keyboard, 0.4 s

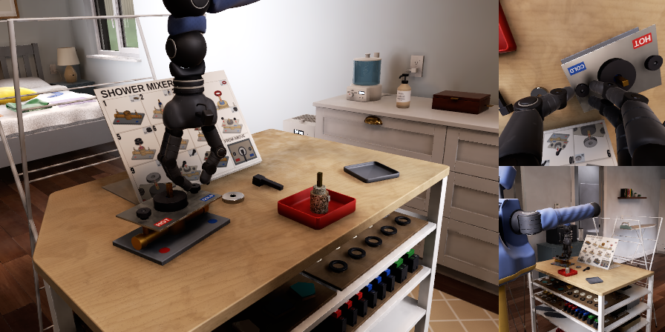R -128 318 843, -2 100 -1, -87 -2 -49, 24, tips 0 -24 177, 15 23 178, -15 22 177. Camera 420, -1 33 94, 100 4 0

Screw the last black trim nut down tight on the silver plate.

> a2 r1 w1 q42 index 0 1 0 middle 0 0 1
